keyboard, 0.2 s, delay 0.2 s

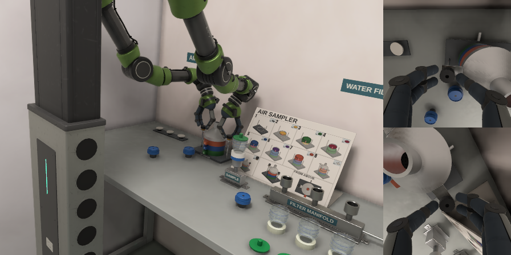R 216 454 1381, 7 100 2, 95 -7 30, 29, tips 0 -23 145, 12 23 147, -12 23 147. L 102 449 1493, -5 100 5, 69 7 -72, 30, tips 0 24 146, 12 -23 147, -12 -23 147. Base. Camera 582, 3 30 95, 100 -9 0

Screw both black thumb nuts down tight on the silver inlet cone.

R> d1 w1 q22 L> f1 q14
